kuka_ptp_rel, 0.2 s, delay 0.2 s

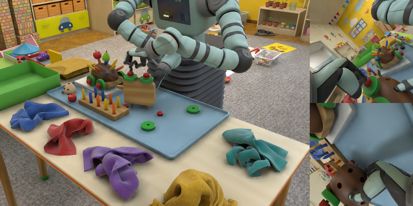R joints 92 -1 -106 89 50 -111 -20, 470 135 81, 97 15 21, 20 4 -98, 34, tips 13 6 104, 12 68 105, 5 38 53. L joints 44 48 -20 104 109 -73 -6, 525 126 170, 7 -36 -93, -40 85 -36, 0, tips 18 -37 67, 15 -40 104, 5 -37 62. Torso joints 191. Base. Camera 1280 909 609, -66 -58 -47, -66 75 -1

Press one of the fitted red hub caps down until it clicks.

R: PTP_REL {A1 0.04, A2 -0.01, A3 -0.02, A4 -0.16, A5 -0.06, A6 0.27, A7 -0.15}
R: GRIP(19.0)
L: PTP_REL {A1 -0.40, A2 -0.47, A3 -0.16, A4 -0.47, A5 -0.36, A6 0.27, A7 -0.77}
L: SET_index({index_x 0.0, index_y 1.0, index_z 0.0})
